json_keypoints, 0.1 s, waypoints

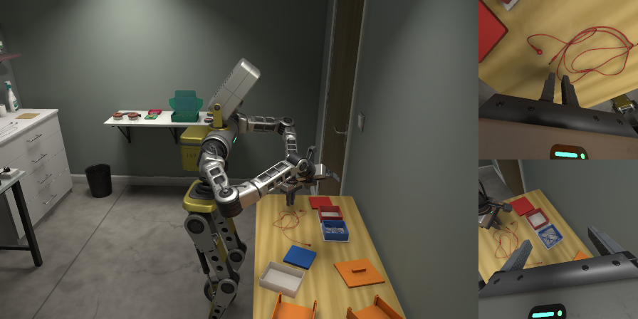R 505 -194 1119, 52 58 -63, 85 -35 38, 110. L 380 57 857, 0 0 -100, -65 -76 0, 14. Base. Camera 393 -1514 1801, -15 90 -41, 99 17 -1
{"right": {"points": [442.8, -262.9, 1194.1, 449.7, -170.6, 1093.9, 560.7, -216.5, 1143.5]}, "left": {"points": [379.7, 57.2, 976.8, 368.5, 44.2, 856.8, 390.5, 70.2, 856.8]}, "base": [0.0, 0.0, 0.000]}

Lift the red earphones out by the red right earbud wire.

{"right": {"points": [442.8, -262.6, 1194.3, 449.8, -170.3, 1094.1, 560.8, -216.2, 1143.7]}, "left": {"points": [380.3, 58.1, 949.3, 369.4, 44.6, 829.3, 391.3, 70.6, 829.2]}, "base": [0.2, 0.0, 0.000]}
